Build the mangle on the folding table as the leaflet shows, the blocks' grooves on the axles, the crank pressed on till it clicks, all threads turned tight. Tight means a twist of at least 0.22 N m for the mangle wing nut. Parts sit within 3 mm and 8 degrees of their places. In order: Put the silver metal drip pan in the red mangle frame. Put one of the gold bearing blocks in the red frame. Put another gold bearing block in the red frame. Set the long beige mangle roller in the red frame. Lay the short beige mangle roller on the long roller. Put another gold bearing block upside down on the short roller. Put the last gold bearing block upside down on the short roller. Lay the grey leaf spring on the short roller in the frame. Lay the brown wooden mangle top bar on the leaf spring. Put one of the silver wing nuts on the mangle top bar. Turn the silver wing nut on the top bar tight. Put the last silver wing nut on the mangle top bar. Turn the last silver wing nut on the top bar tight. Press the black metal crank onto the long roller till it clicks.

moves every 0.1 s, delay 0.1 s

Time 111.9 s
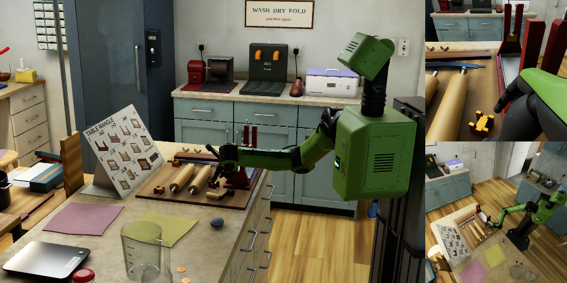C520 R501707718458585532559499581026t514518624i515575626m507544574r490540566e577679693

R501500503499504500500
R501500501500502500500
hold
hold
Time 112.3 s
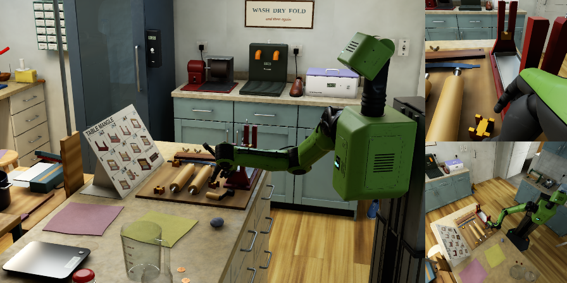C520 R501708719460586533563499578026t514518624i515575626m507544574r490540566e576679693

B500500501
B500500505
B500500509
B500500508
hold
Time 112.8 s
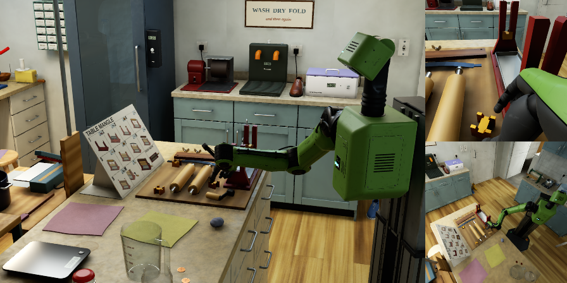C520 R499708717460586532562499579026t514518624i515575626m507544574r490540566e574679692

hold
hold
R501495505502501502500
R502491508504502503500
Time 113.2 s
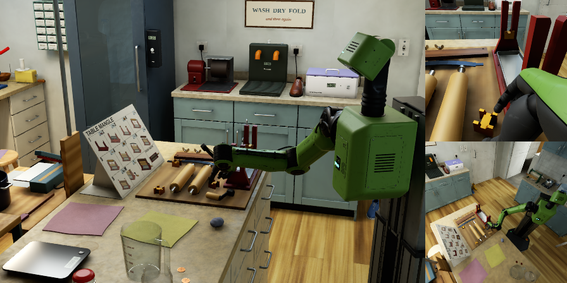C520 R499707717459585532561499579026t514518624i515575626m507544574r490540566e574679693

R507497508503502502500
R510506505502503501500
R507507502
hold
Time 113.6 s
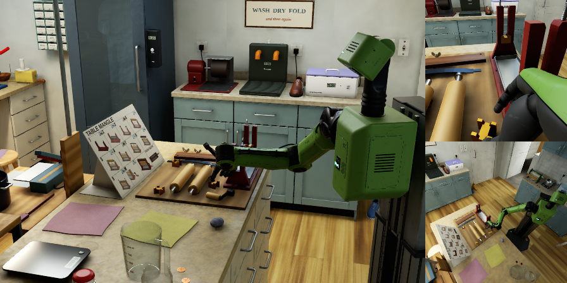C520 R501707720458583537564498576026t514518624i515575626m507544574r490540566e577678695

R500500500
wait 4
R500499499
hold
R500500499
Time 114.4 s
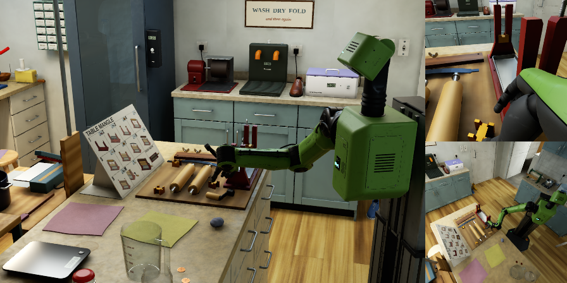C520 R502707720458583537564498576026t514518624i515575626m507544574r490540566e577678695

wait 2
R497506502499500499500
R494511504498499498500
R492514506497499498500
R493515506497499498500
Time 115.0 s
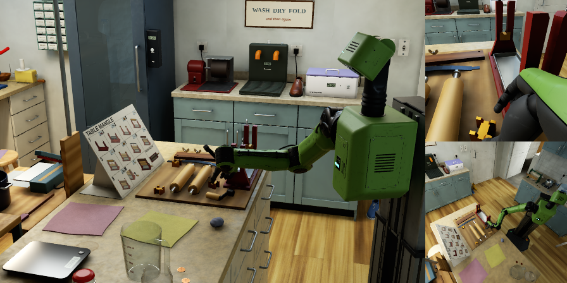C520 R500710721459584535564499577026t514518624i515575626m507544574r490540566e575679693

R494513505497499498500
R495510503498499499500
R497506502
hold
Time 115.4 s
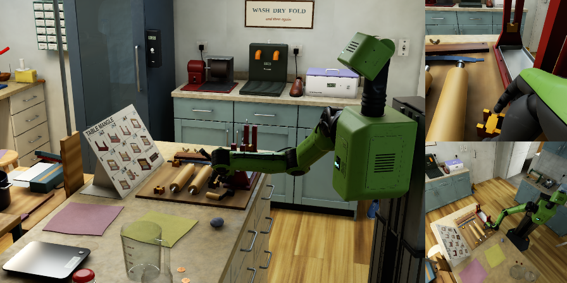C520 R498716723461586532563500578026t514518624i515575626m507544574r490540566e574680691

hold
R500500499
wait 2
Rt501509500i500491500
Rt500512500i500487500
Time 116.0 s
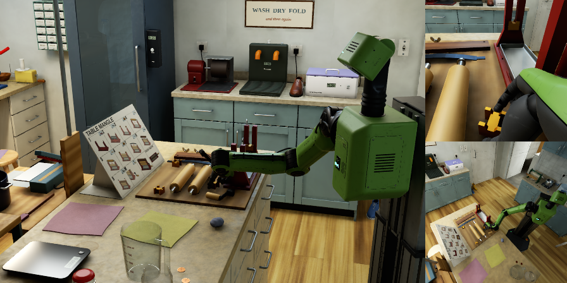C520 R498716723461586532563500578024t515519624i515574626m507544574r490540566e574680691

Rt500512500
Rt501505499i501494498m500500499
Rt501513496i502485495m500500497r500500497
R500500500t502522492i504477491
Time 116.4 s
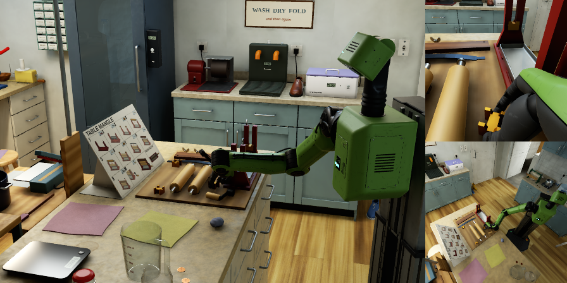C520 R498716723461586532563500578014t515526625i515566625m507544573r490540566e574680691

Rt503524491i504477491m500500497r500500497
Rt502525492i504475491m500500497r500500497
Rm500500497
Rm500500497r500500497
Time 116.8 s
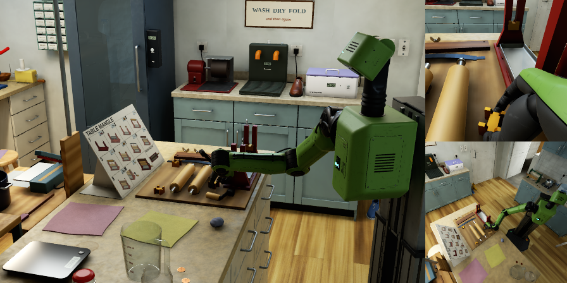C520 R498716723461586532563500578013t515527624i515565625m507544569r490540561e574680691

Rm500500497r500501497
R500495500500501500500
R500486499501502499500t503525492m500500497r500501497
R499482495501500499500
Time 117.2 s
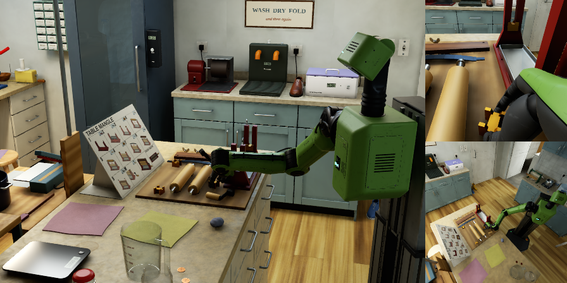C520 R498714723462586533564499577013t515527624i515566625m507544566r490541558e573680692

R498485489500496498500m500500497r500501498
R496489483499491498500
R494491479499487498500
R493493478499485498500m500501499r500501499
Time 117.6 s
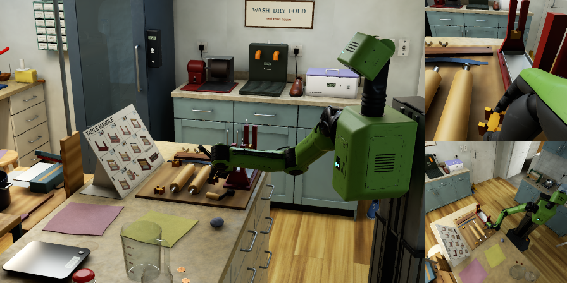C520 R496709717461588528555498584013t515527624i515566625m507544563r490542556e573680692

R492494478499484497500
R492495479500485498500
R493496483500487499500
R494496487500489500500
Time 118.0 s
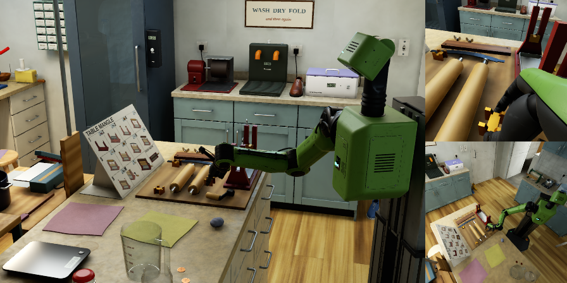C520 R493706708458589519536497593013t515527624i515566625m507545563r490543555e574681691

R494496491500492501500
R496497494500495501500
hold
R499500499500499500500
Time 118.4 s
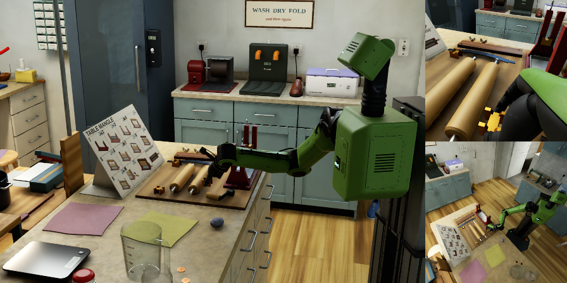C520 R491705705456588516528497596013t515527624i515566625m507545563r490543555e575681691

hold
hold
B500500496
B500500485
B500500474
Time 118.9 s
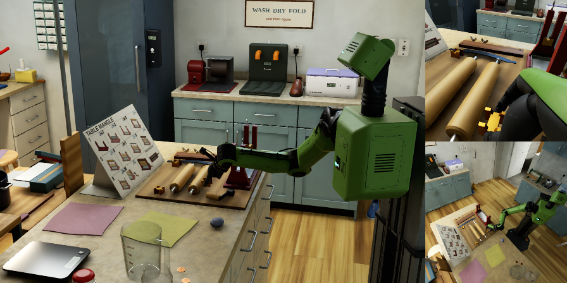C520 R491706706456588516528497596013t515527624i515566625m507545563r490543555e576681692

R501499501 B500500474
hold
R500499499
hold
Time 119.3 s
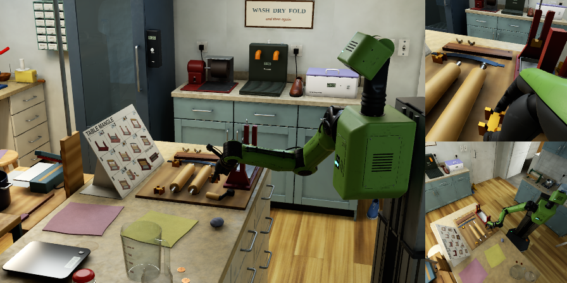C520 R498705714457588518534497594013t515527624i515566625m507545563r490543555e581681694

hold
hold
R500500500
R498502497500497501500
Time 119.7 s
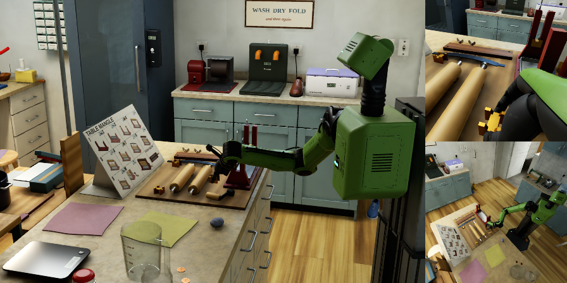C520 R498705713457588518533497594013t515527624i515566625m507545563r490543555e581681694

R497506495500495502500
R500510495499498504500
R502511497498501504500
R502508498
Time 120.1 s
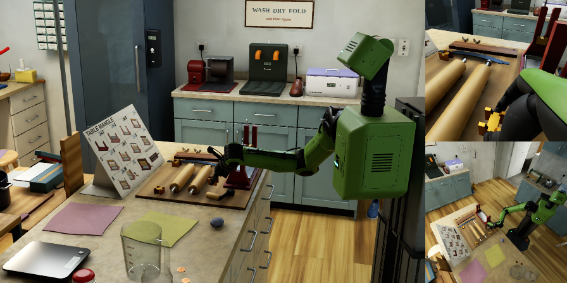C520 R497708711453587516530499595013t515527624i515566625m507545563r490543555e584682693

R500503499
hold
hold
R500507500500499501500
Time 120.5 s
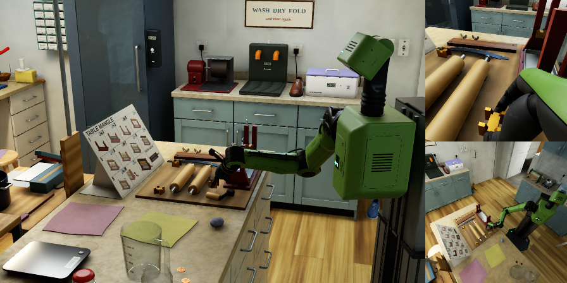C520 R497710711452587516531500595013t515527624i515566625m507545563r490543555e584682693

R500514500499497501500
R501516500499497500500
R500512500499497500500
R500507500
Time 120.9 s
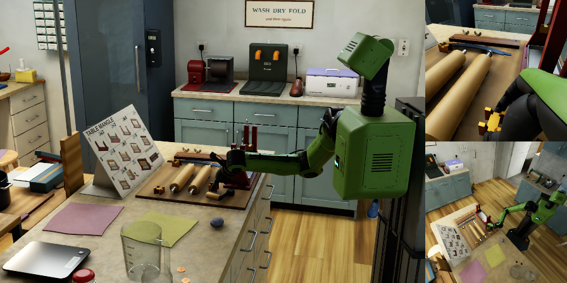C520 R497715711451586513528501596013t515527624i515566625m507545563r490543555e587683693

R500502499500499500500
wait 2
R500500500t502519494i503481494
Rt501507499i501494499
Rt500499500i500501500
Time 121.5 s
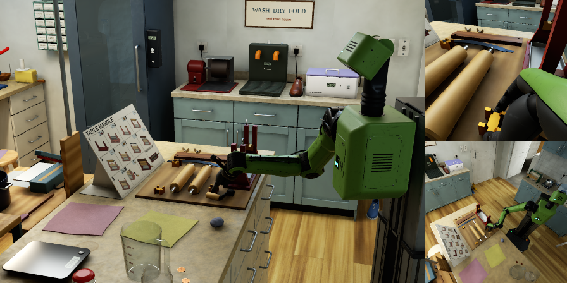C520 R497716711451586512526501597015t515526624i515567626m507545563r490543555e587683693

Rt500498500i500502500
Rt500497500i500503500
Rt500496500i500504500
Rt500493500i500507500m500499505r500498504
Rt500495500m500499506r500497506
